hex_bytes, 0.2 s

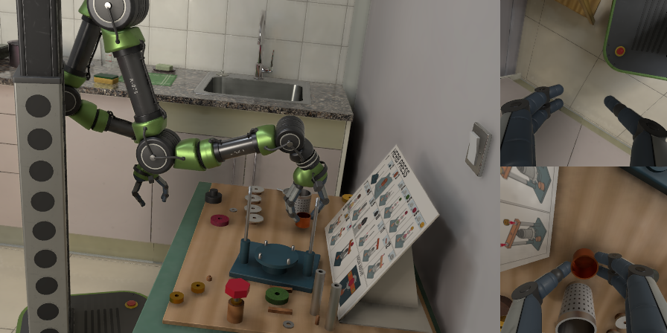R 200 625 1330, -1 100 0, -97 -1 -26, 32, tips 0 -25 145, 12 24 147, -12 24 147. L -281 860 1853, 23 97 8, -92 25 -30, 59, tips 0 39 145, 12 -37 146, -12 -37 146. Base. Camera 1500, 3 35 94, 100 -9 0

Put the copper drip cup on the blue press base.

9388E87B58037FC8EEDD5800800800800800800800800800800800800800800800870800800800800800800800800800800800800
